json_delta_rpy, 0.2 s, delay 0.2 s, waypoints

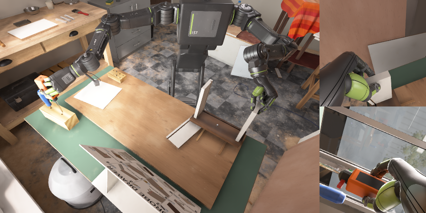R 552 -736 1069, -7 -94 -33, 100 -8 1, 37, tips 16 20 124, 24 73 125, 7 72 125, -10 42 56, -22 42 51. L 640 156 1065, 36 -24 -90, -56 -83 0, 2, tips 16 -35 124, 16 -58 126, 7 -45 63, -10 -43 56, -22 -42 51. Base. Camera 1116 -229 1594, -67 -1 -74, -3 100 1

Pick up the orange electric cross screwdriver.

{"right": {"position": {"x": 3.4, "y": 61.5, "z": 57.5}, "rotation": {"roll": -0.3, "pitch": 0.1, "yaw": 8.0}, "grip": 0.24, "thumb": {"thumb_x": 1.2, "thumb_y": 33.9, "thumb_z": -11.8}, "index": {"index_x": -2.1, "index_y": -17.7, "index_z": -4.3}, "middle": {"middle_x": -1.6, "middle_y": -16.7, "middle_z": -6.1}, "ring": {"ring_x": -0.4, "ring_y": 0.3, "ring_z": -0.6}, "little": {"little_x": 0.3, "little_y": 0.1, "little_z": -0.5}}, "left": {"position": {"x": -0.1, "y": 0.0, "z": 0.2}, "rotation": {"roll": 0.3, "pitch": 0.1, "yaw": -0.6}, "grip": 0.00, "thumb": {"thumb_x": 7.7, "thumb_y": -38.9, "thumb_z": -21.9}, "index": {"index_x": 9.6, "index_y": 42.5, "index_z": -27.0}, "middle": {"middle_x": -0.1, "middle_y": 0.8, "middle_z": 0.7}, "ring": {"ring_x": -0.3, "ring_y": 0.6, "ring_z": -0.1}, "little": {"little_x": 0.8, "little_y": 1.2, "little_z": 1.3}}, "base": {"forward": -0.2, "left": 0.1, "turn_left": 0.0}}
